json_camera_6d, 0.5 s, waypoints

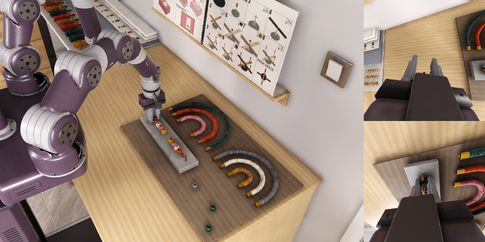R -116 -16 1389, 0 74 67, 86 -35 38, 19. L -203 -259 1428, 49 20 85, 30 88 -38, 36. Base. Camera 973, 0 -74 -67
{"right": {"position": [-0.116, -0.016, 1.389], "rotation": [-0.511, -0.577, 0.637, 0.860, -0.345, 0.377], "gripper": 0.019}, "left": {"position": [-0.203, -0.259, 1.428], "rotation": [0.818, -0.438, -0.372, 0.297, 0.877, -0.379], "gripper": 0.036}, "base": [0.000, 0.000, 0.000]}

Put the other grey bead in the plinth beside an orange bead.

{"right": {"position": [-0.115, -0.028, 1.376], "rotation": [-0.511, -0.576, 0.638, 0.860, -0.344, 0.377], "gripper": 0.031}, "left": {"position": [-0.203, -0.259, 1.428], "rotation": [0.819, -0.438, -0.372, 0.297, 0.877, -0.378], "gripper": 0.036}, "base": [0.000, 0.000, 0.000]}
